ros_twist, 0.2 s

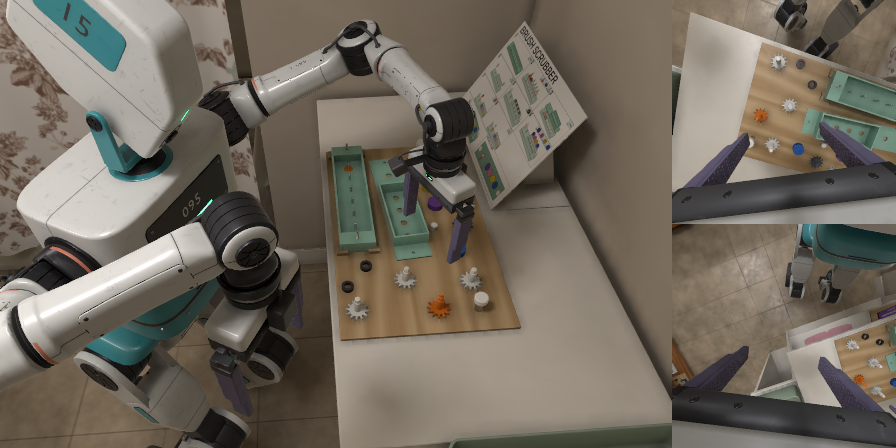R 400 -184 284, 0 0 -100, 0 100 0, 128. L 504 225 172, -1 1 -100, -82 58 1, 128. Base. Camera 641 -458 926, -30 61 -73, 91 42 -2

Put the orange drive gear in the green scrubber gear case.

right_twist: {linear: {x: 0.000, y: 0.000, z: 0.000}, angular: {x: 0.00, y: 0.00, z: 0.00}}
right_gripper: {position: 0.128}
left_twist: {linear: {x: 0.068, y: -0.058, z: -0.064}, angular: {x: -0.01, y: 0.00, z: 1.34}}
left_gripper: {position: 0.128}
cmd_vel: {linear: {x: 0.000, y: 0.000}, angular: {z: 0.00}}
